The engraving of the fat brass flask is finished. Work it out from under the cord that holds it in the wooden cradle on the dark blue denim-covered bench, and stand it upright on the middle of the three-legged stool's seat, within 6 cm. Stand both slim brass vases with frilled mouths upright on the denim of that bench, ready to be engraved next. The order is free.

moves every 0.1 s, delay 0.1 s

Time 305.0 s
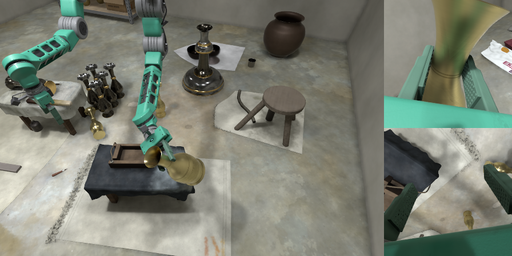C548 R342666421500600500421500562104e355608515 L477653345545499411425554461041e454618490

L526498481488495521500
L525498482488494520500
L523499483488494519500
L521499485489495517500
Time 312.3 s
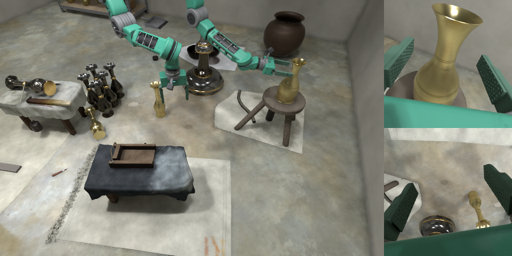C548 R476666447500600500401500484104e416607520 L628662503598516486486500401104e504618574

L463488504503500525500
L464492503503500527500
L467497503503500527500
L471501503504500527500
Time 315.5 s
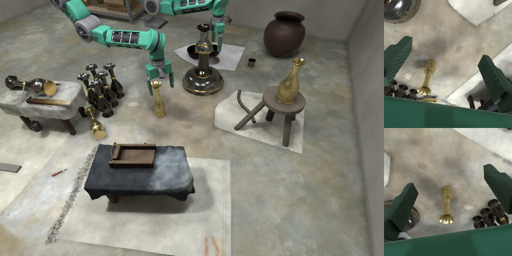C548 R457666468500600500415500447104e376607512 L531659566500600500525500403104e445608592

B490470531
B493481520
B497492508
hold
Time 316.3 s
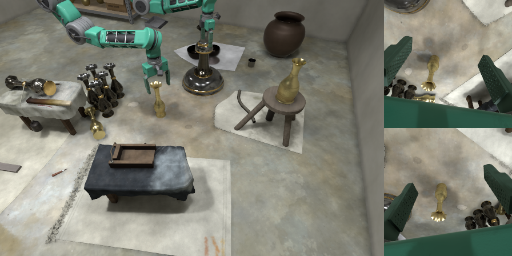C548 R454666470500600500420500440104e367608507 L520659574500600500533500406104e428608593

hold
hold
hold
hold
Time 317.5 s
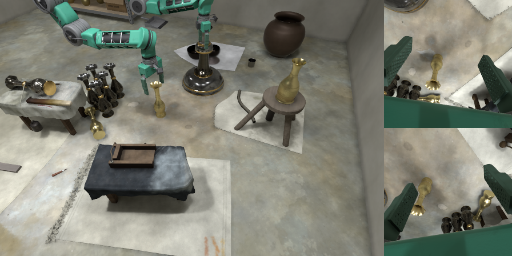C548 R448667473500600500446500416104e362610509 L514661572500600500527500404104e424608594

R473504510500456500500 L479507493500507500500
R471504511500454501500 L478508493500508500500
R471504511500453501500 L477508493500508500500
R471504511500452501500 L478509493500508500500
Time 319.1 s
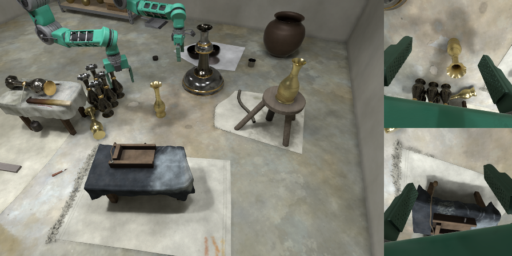C548 R401673491500600500587500549104e316618529 L478674561500600501482501402104e397605609

R470504511500452500500 L477509492500508500500
R471504511500453500500 L478508493499508501500e494499515
R471504511500453500500 L478508493499508501500e495499515
R471504511500453501500 L478508493500508500500
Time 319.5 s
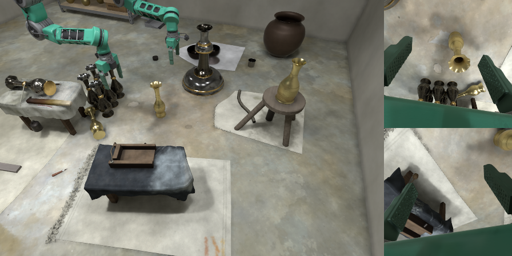C548 R389675496501600500538500593104e304614534 L469677559500600500471500404104e395604615

R471504510500453501500 L478508493500508500500
R471505511501453500500 L478508493500508500500
R471504511501453500500 L478508492500508500500
R470505511500452501500 L478508492500508500500
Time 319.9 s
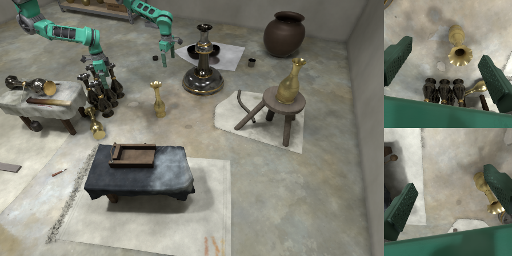C548 R377676501500600500471500596104e293609540 L460681556500600501460501408104e394602622

R470506511500452502500 L478508493499508500500
R470507511501453504500 L478509493499508500500
R469508511502453506500 L478509493500508501500
R469510510501453508500 L479510492500508501500
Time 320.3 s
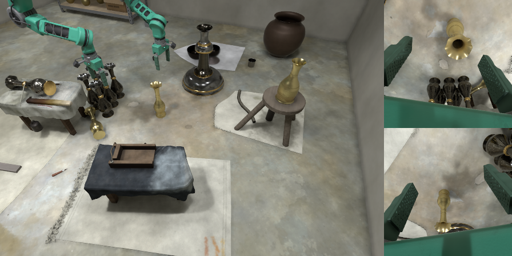C548 R365679506496600500418497557104e283602544 L450684553500600500450500414104e397601628

R469511509501453509500e489492495 L480511492500508500500e513504512
R469511508501455509500 L479513493499508500500
R471512508501458508500 L480513494499507500500
R475514507500464507500 L482516495500506501500
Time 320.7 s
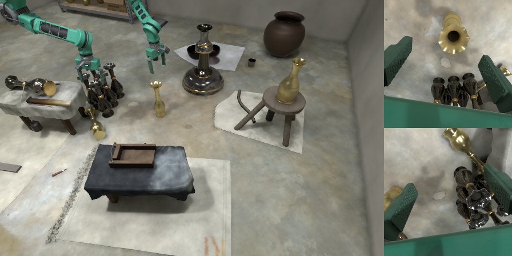C548 R352683510485599496401485495104e276598542 L442689550500600500440500420104e403602633

R479520505500470507500 L485519495500505500500
R485529502500477505500 L491520495500504500500
R489538501500484503500 L495521498
R492544501500492501500 L498520499
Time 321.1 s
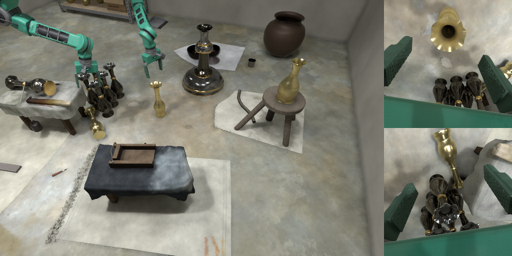C548 R344693511480597489413477457104e270595534 L437697549500600501435501424104e409604634

R495546500499497499500 L499519500
R497547499 L500516500
R498544498 L500513500
R498536498500500499500 L501510500
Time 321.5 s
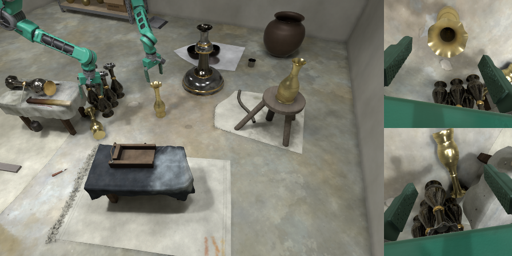C548 R342712511480597487415476453104e274600531 L436704549500600501435500424104e410606632

R499525499 L500507501
R499514500500500499500
hold
L500500499
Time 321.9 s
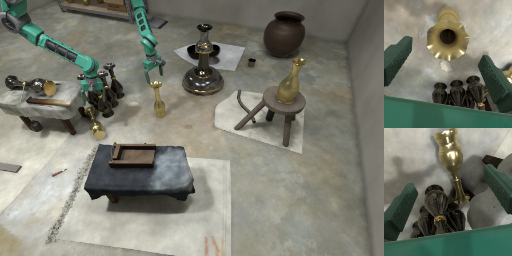C548 R342721511481597487415477453104e278603532 L436707549500600501435500424104e410607631

hold
hold
R498508500 L500502500
R495518499500499499500 L500504501
R491528498 L499506501
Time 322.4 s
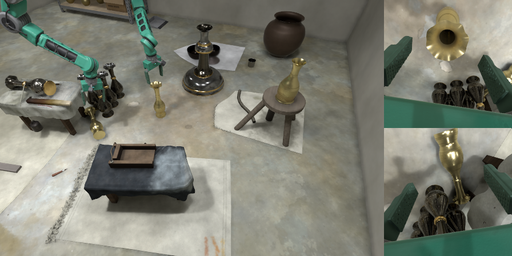C548 R342722511482597487415478453104e279604532 L436707548500600500435500424104e410607631

R489534498501500499500 L499507501499500500500
R488538498501500498500 L499509501
R489538497 L499511502
R489536497 L499512502
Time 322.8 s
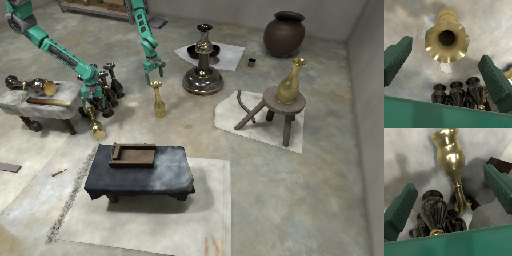C548 R337736510483598487415479452104e284607536 L436710549500600500435500424104e410607631

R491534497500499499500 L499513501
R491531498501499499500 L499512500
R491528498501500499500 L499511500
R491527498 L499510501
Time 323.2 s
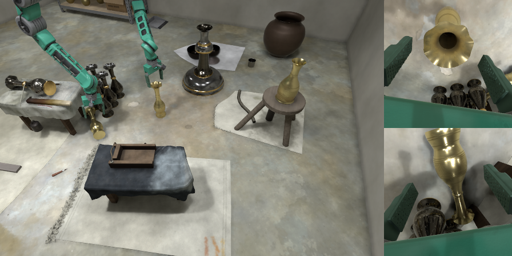C548 R333750509485598488415481451104e293611540 L435715549500600500435500424104e411608630

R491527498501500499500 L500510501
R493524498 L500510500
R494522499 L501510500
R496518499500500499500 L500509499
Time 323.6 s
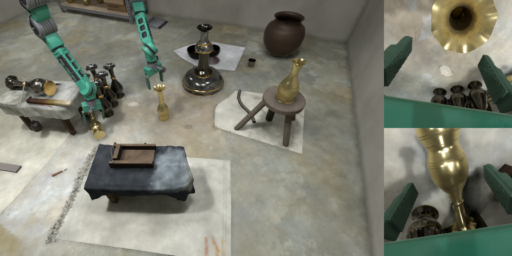C548 R330761508486598489414482451104e304615542 L435719550500600500435500424104e411609628

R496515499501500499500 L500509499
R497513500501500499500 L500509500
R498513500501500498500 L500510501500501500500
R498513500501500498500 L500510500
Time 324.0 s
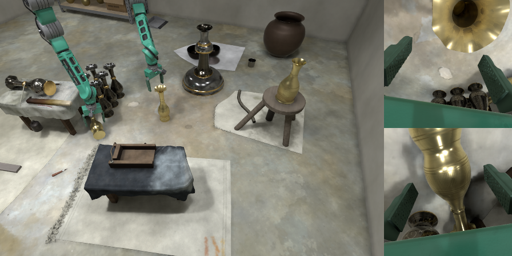C548 R328768508487599490414484451104e312618540 L435723549500600500435500424104e412610627

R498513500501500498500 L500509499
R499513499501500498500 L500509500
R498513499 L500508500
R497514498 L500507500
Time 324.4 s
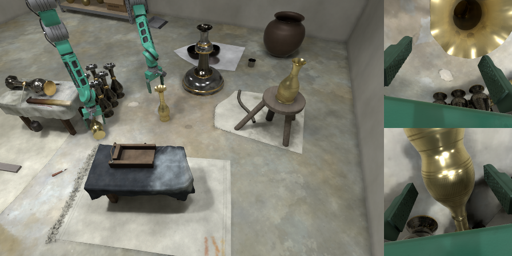C548 R327774508490599492414487451104e321620535 L435727549500600500434500425104e412611625

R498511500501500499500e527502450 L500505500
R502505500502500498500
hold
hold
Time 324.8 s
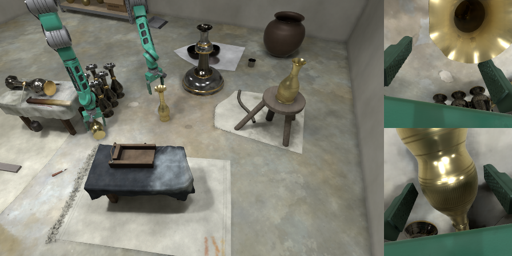C548 R327778507492599493414489451104e329620519 L435729549500600500434500425104e413612624

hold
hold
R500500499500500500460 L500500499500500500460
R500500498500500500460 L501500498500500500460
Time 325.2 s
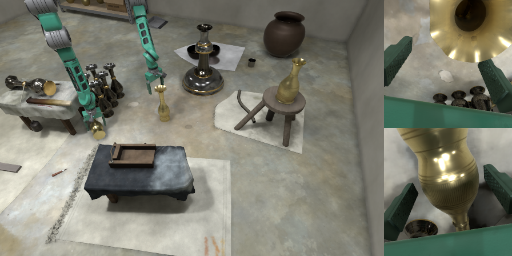C548 R327778509492599493414490450104e330620518 L435729550500600500434500425104e413612624

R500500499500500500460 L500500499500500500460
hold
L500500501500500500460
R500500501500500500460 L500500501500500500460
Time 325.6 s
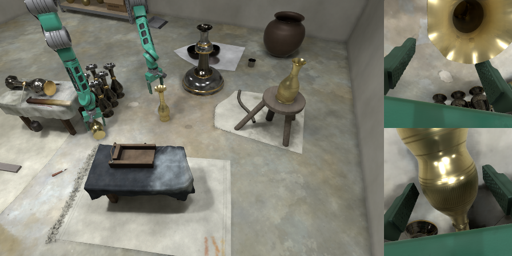C548 R327778508492599493414490450096e330620518 L435729549500600500434500425089e413612624

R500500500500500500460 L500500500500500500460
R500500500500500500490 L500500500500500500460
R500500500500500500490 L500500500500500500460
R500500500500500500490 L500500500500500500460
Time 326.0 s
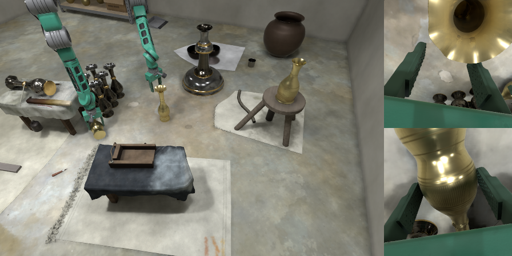C548 R327778508492599493414490450082e330620518 L435729549500600500434500425060e413612624

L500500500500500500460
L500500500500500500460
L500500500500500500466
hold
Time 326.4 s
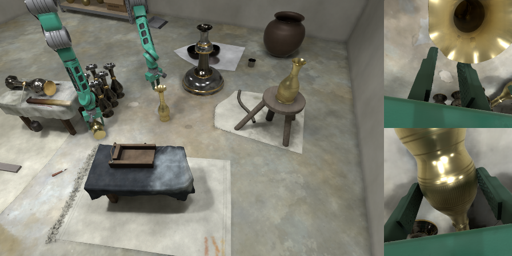C548 R327778508492599493414490450082e330620518 L435729550500600500434500425026e413612624

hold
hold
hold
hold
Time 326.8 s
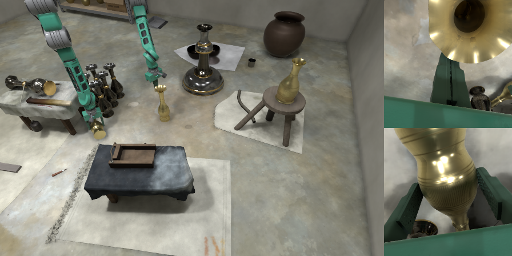C548 R327778508492599493414490450082e330620518 L435729550500600500434500425000e413612624

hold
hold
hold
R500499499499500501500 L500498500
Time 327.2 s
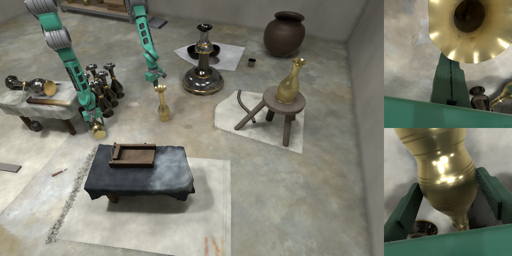C548 R327778508492599493414490450082e330620518 L435729550500600500434500425000e413612624

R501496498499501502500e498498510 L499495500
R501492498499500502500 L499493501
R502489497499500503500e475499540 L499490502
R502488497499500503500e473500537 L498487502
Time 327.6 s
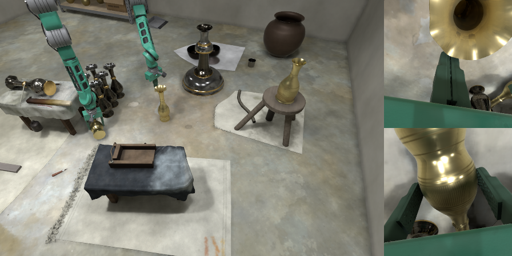C548 R327776507490599492414487451082e328620523 L435728550500600500434500425000e413611625

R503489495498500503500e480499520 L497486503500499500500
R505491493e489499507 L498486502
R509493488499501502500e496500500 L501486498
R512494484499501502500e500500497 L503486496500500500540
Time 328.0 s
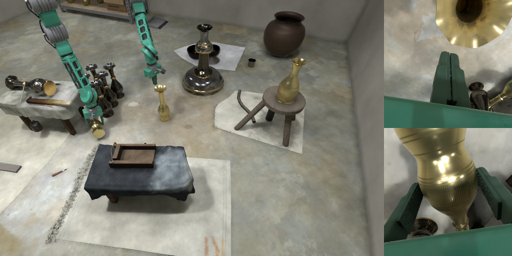C548 R328772506486599490414483451082e319619534 L434722551500600500435500424000e412609628

R514493482499501502500e502501495 L504487495500500500540
R515492481499501503500e504501493 L504488495500500500540
R516492480500501503500e507501492 L505490494500500500540
R517492479500502502500e508502492 L507491492501500500540
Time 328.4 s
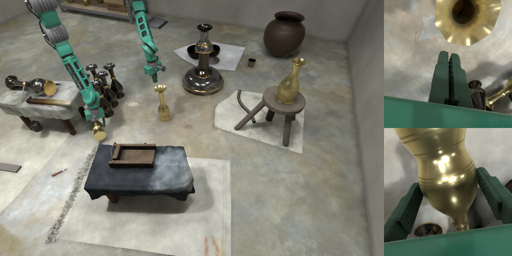C548 R334770499483598489414480453082e320620531 L436717549500600499435500424007e411608629

R517492479499502502500e508501492 L508491490500500500540
R516491480499502502500e507501492 L508491489500500500540
R517490482500503502500e508500492 L507492491500500500540
R517490483500504502500e507500493 L507492492500500500540
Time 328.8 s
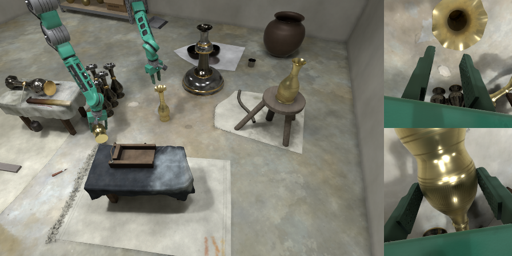C548 R340766490480597489413477456082e323620528 L438713546500600499435500424042e411609627

R518489484500504501500e506500494 L507492491500500500540
R518488483500505501500e506500494 L507491490500500500540
R518487484500506500500e506499494 L507492490500500500535
R518488485500505500500e505499495 L506493492
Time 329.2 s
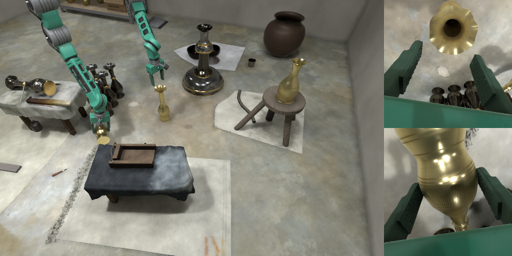C548 R347762484478597490411476461082e326620525 L441709542500600500435500424078e411610624

R515489488500505500500 L505494493
R511492491e536473466 L503496497
R506495495500502500500e502500498
Re534472468 L500500500
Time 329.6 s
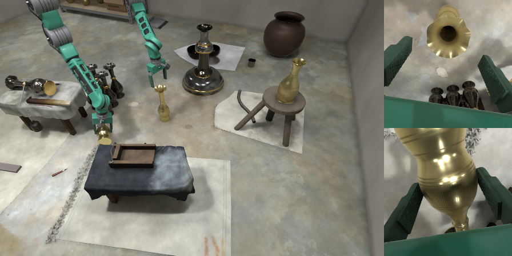C548 R353758478477597491409476467082e328620523 L443707539500600500435500424104e411610622

Re533472468
Re532473469
Re532473469
Re532473469
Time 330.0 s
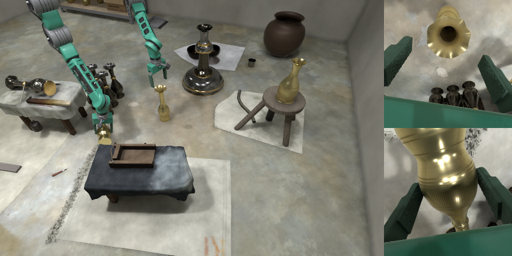C548 R354758478477597492408476468082e328620523 L443707539500600500435500424104e411610622

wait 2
L501509499
L501519499
L501528500
L500531500
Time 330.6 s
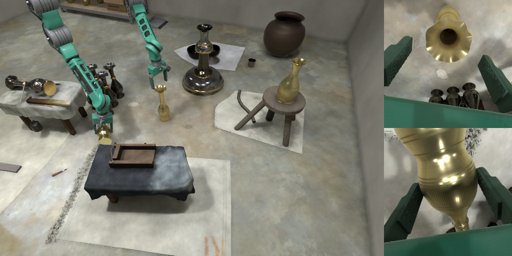C548 R354758478477597491408476468082e328620523 L444712539500600500435500424104e411611620

L500531499500500500500
L500529500
L500526500
L500522500
